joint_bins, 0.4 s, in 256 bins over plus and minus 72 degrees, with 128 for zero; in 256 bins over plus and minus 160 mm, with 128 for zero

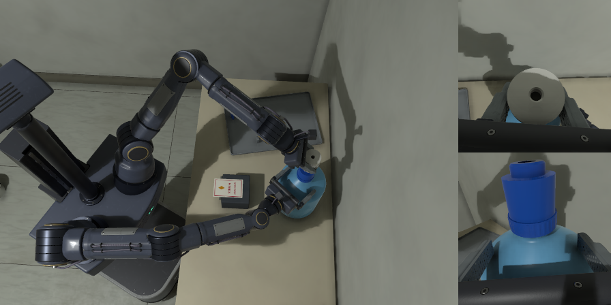R joints -30 95 20 33 67 24 65, 601 402 235, 27 94 -20, 96 -28 0, 110. L joints 48 29 52 83 -69 46 -140, 615 424 376, 62 22 -75, 33 -94 0, 54. Torso joints 588. Base. Camera 667 -158 1565, -23 36 -90, 86 51 -2

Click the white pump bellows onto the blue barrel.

128 128 128 128 128 128 128 255 129 128 127 130 127 126 129 102 128 128 128 128
